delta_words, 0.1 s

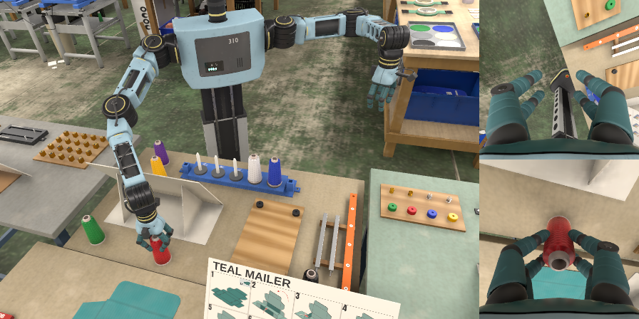R -325 883 659, 0 100 0, 100 0 -9, 25, tips 19 -20 130, 19 21 131, -19 18 131, -19 -19 131. L 435 615 1004, 0 100 0, -63 0 -78, 48, tips 19 32 131, 19 -32 131, -19 -32 131, -19 32 131. Base. Camera 968, -4 64 77, 100 7 0

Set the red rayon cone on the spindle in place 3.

R right 1 up 14 close 15t500512496i500480493m500482492r500519492 L right 0 close 1t500501500i500501500m500500500r500500500
